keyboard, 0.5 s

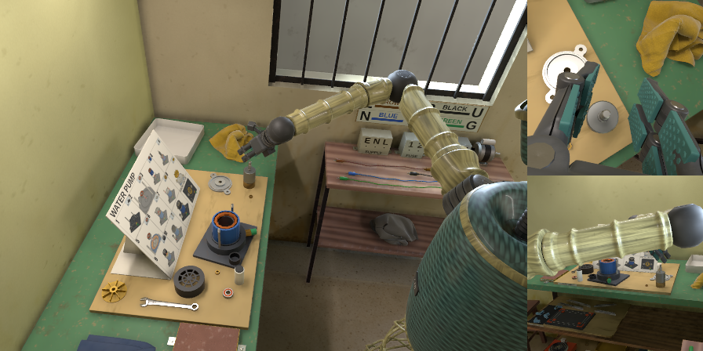R -10 891 1181, -45 76 47, 73 0 68, 43. Base. Camera 1065, 3 65 76, 100 -5 0

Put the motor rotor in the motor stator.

> a1 f18 x18
